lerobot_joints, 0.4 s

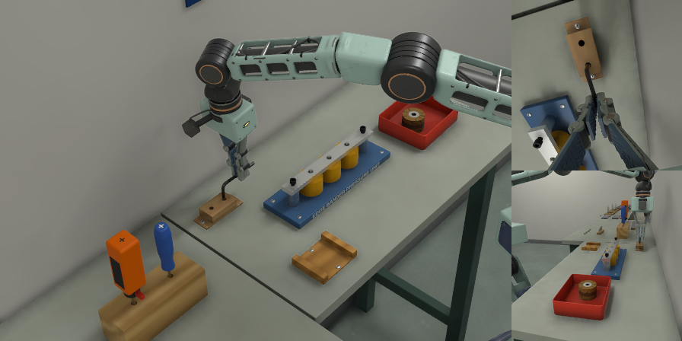R joints -51 69 -13 36 6 80 115, 515 476 72, 5 -12 -99, 94 33 0, 4. Torso joints 384. Base. Camera -704 1002 1199, 69 -32 -65, -45 -89 -4
{"j1.pos": -51.2, "j2.pos": 68.8, "j3.pos": -13.3, "j4.pos": 35.5, "j5.pos": 5.6, "j6.pos": 79.6, "j7.pos": 115.2, "grip.pos": 3, "t1.pos": 384.5, "forward.pos": 0.0, "left.pos": 0.0, "turn_left.pos": 0.0}

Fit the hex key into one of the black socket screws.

{"j1.pos": -51.1, "j2.pos": 68.4, "j3.pos": -13.3, "j4.pos": 35.1, "j5.pos": 5.7, "j6.pos": 80.5, "j7.pos": 115.1, "grip.pos": 0, "t1.pos": 384.4, "forward.pos": -0.1, "left.pos": 0.1, "turn_left.pos": 0.0}
